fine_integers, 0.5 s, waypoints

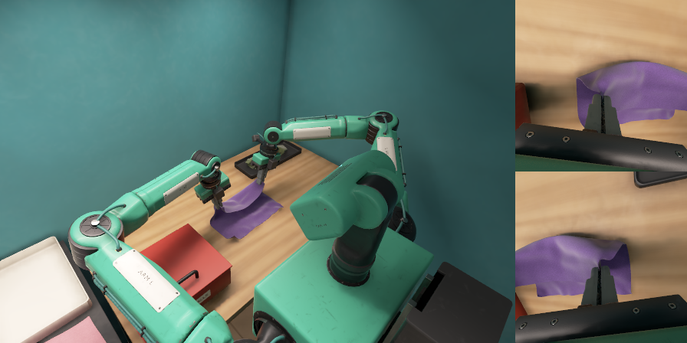R 574 -287 94, 3 23 -97, 0 -97 -23, 3. L 576 -80 95, 3 -21 -98, -9 -98 20, 3. Base. Camera -63 374 841, 56 -56 -61, -69 -72 3
57406,-28666,9409,-29138,29,-426,268,57622,-8045,9497,29330,-1234,574,258,0,0,0

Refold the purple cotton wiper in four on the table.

52590,-28965,6776,-29856,160,333,325,52828,-8616,6900,30000,-948,-280,337,0,-1,0
